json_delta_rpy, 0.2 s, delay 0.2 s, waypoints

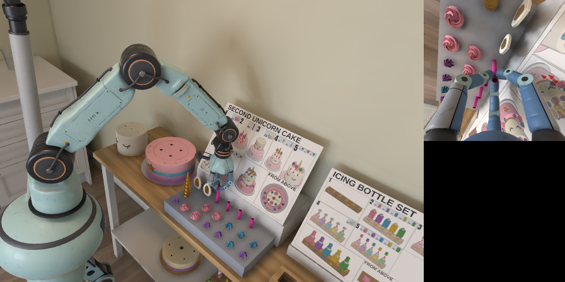R 514 -89 85, 0 0 -100, 97 25 0, 6, tips 0 -10 146, 10 6 146, -10 6 146. Base. Camera 58 -828 845, 41 74 -54, 90 -43 8

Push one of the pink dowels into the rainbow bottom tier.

{"arm": {"position": {"x": -5.7, "y": 38.6, "z": 86.5}, "rotation": {"roll": 0.3, "pitch": 0.2, "yaw": 0.5}, "grip": 0.00, "thumb": {"thumb_x": 0.0, "thumb_y": 9.8, "thumb_z": -5.3}, "index": {"index_x": -12.5, "index_y": -7.0, "index_z": -7.7}, "middle": {"middle_x": 12.9, "middle_y": -7.5, "middle_z": -7.8}}, "base": {"forward": 0.0, "left": 0.3, "turn_left": 0.0}}
